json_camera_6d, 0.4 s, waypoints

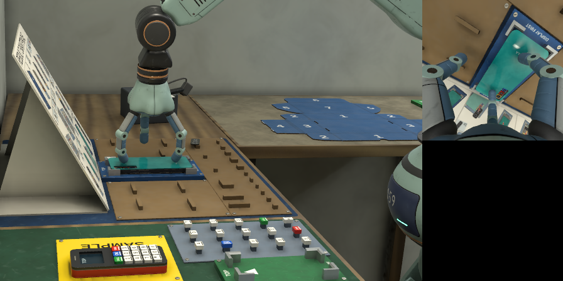R -127 18 1414, -9 91 40, 22 41 -88, 100, tips 0 -58 147, 50 28 146, -51 28 146. Base. Camera 435, 6 -96 -26
{"arm": {"position": [-0.127, 0.018, 1.414], "rotation": [0.972, -0.009, 0.235, 0.218, 0.415, -0.884], "gripper": 0.100, "thumb": [0.000, -0.058, 0.147], "index": [0.050, 0.028, 0.146], "middle": [-0.051, 0.028, 0.146]}, "base": [0.000, 0.000, 0.000]}

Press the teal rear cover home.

{"arm": {"position": [-0.127, 0.039, 1.420], "rotation": [0.970, -0.012, 0.242, 0.226, 0.409, -0.884], "gripper": 0.101, "thumb": [0.000, -0.058, 0.146], "index": [0.050, 0.029, 0.147], "middle": [-0.050, 0.029, 0.146]}, "base": [0.000, 0.001, 0.000]}
